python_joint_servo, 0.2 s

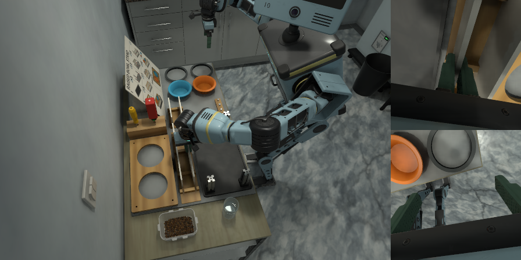R joints 126 67 -77 119 -77 106 -126, 415 -326 1054, 1 0 -100, 0 -100 0, 110. L joints 133 38 -122 82 107 -71 132, 583 279 899, -1 1 -100, 100 7 -1, 6. Torso joints 405. Base. Camera 600 867 1858, -5 -59 -81, -99 11 -2
right.servo_j([2.196, 1.169, -1.351, 2.070, -1.336, 1.851, -2.201])
right.gripper.move(0.110)
left.servo_j([2.325, 0.657, -2.131, 1.433, 1.861, -1.244, 2.307])
left.gripper.move(0.006)
torso.move(0.405)
base.move(0.000, 0.000, 0.000)

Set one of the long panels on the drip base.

right.servo_j([2.196, 1.169, -1.351, 2.071, -1.336, 1.851, -2.201])
left.servo_j([2.343, 0.661, -2.121, 1.437, 1.868, -1.268, 2.307])
left.gripper.move(0.000)
